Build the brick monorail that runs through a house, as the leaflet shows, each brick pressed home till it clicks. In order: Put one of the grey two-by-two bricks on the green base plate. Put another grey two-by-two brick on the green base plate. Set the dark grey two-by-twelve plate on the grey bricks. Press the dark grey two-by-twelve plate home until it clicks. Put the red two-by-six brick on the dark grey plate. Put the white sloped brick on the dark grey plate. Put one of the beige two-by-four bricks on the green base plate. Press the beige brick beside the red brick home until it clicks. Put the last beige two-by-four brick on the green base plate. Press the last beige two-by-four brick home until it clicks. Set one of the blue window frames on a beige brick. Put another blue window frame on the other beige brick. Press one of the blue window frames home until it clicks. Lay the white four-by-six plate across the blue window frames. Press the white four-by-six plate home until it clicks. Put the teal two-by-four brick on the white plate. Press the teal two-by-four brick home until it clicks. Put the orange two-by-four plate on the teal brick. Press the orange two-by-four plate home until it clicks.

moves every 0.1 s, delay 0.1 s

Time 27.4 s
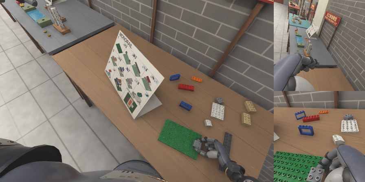C555 R573668286436569534548500588014t517526624i517566625m506545563r490543556l478542551e568617175 L430533344555555563571508430096t515512623i521394624m504394625r487393622l472396602e368565276 E513555

R501513499e495503503
hold
hold
R500508500
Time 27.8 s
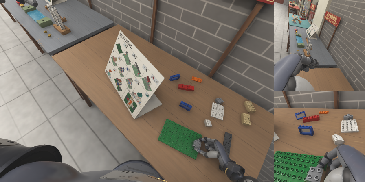C555 R574669286436569535548500588014t519527624i517566625m506545563r490543556l478542551e568617176 L430533344555555563571508430096t515512623i521394624m504394625r487393622l472396602e368565276 E513555

R499505500
R500505500
R500505500
hold
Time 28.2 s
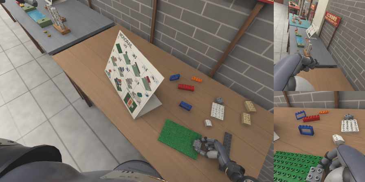C555 R573668286436569534548500588014t518527624i517566625m506545563r490543556l478542551e568617175 L430533344555555563571508430096t515512623i521394624m504394625r487393622l472396602e368565276 E513555

hold
R500502500
R500499500t501531488i503470487
R500499500t501511497i501489497
R500499500t501499500i500501500
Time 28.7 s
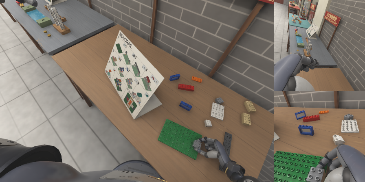C555 R573668286437570534548501588014t517527624i518566625m506545563r490543556l478542551e567617175 L430533344555556563571508430096t515512623i521394624m504394625r487393622l472396602e368565276 E513555

Rt501498500i499502500
Rt501497500i500503500
Rt501496500i500503500
Rt499493500i499506500m500499505r500498504l501498502
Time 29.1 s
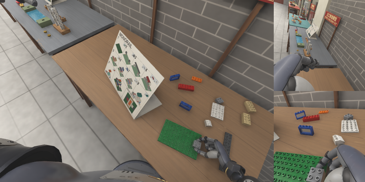C555 R573667286437570534548501588019t518523624i517570625m506545563r490543556l478542551e567617175 L430533344555555563571508430096t515512623i521394624m504394625r487393622l472396602e368565276 E513555

Rt498496500i498505500m500499506r500499503l501498505
R500498500i498502500m500500506r500498507l500499504
R500489500m500500506r500500504l500499503
R501479500m500500505r500500504
